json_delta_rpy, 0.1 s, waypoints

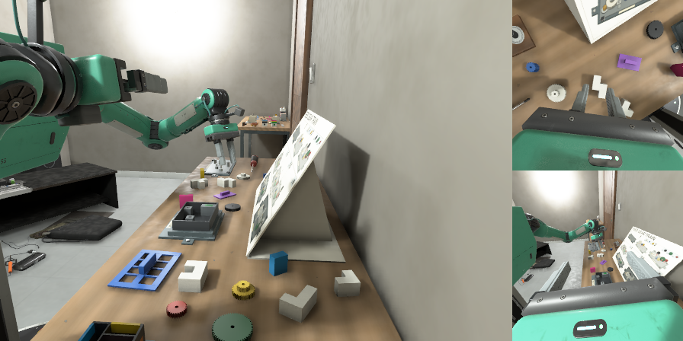R 477 -234 1116, 10 99 -7, 99 -9 14, 110. L 550 334 887, 23 -21 -95, -67 -74 0, 34. Base. Camera 696 -688 1124, -5 97 -25, 100 6 2

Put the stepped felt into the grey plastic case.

{"right": {"position": {"x": 0.1, "y": -0.1, "z": -0.1}}, "left": {"position": {"x": -24.0, "y": -9.2, "z": -5.0}, "rotation": {"roll": -0.1, "pitch": 0.0, "yaw": -0.6}}, "base": {"forward": 0.1, "left": -0.4, "turn_left": 0.0}}
